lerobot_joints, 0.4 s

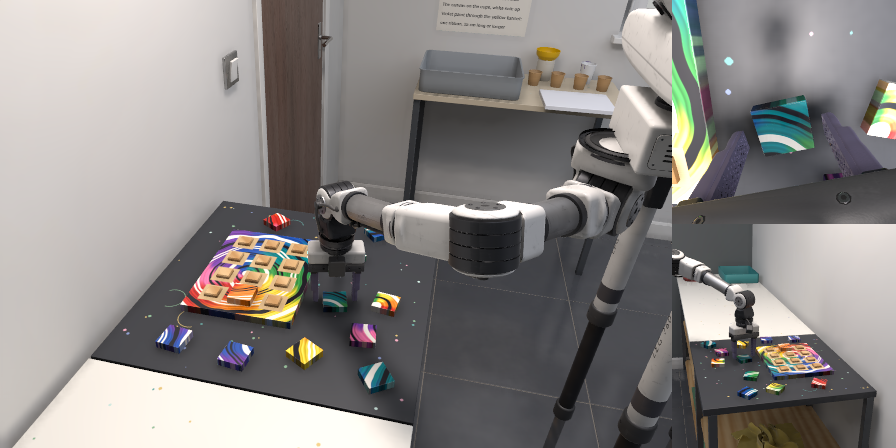R joints -58 101 105 110 84 72 25, 704 43 29, -1 0 -100, -97 -26 0, 70. Torso joints 639. Base. Camera 529 919 749, 17 -83 -52, -98 -22 3
{"j1.pos": -58.0, "j2.pos": 101.0, "j3.pos": 105.1, "j4.pos": 110.2, "j5.pos": 84.3, "j6.pos": 72.5, "j7.pos": 25.0, "grip.pos": 64, "t1.pos": 639.1, "forward.pos": 0.0, "left.pos": 0.0, "turn_left.pos": 0.0}

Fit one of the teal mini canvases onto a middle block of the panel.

{"j1.pos": -57.6, "j2.pos": 100.1, "j3.pos": 106.4, "j4.pos": 110.0, "j5.pos": 85.7, "j6.pos": 71.5, "j7.pos": 24.7, "grip.pos": 64, "t1.pos": 639.2, "forward.pos": -0.2, "left.pos": -0.1, "turn_left.pos": 0.0}
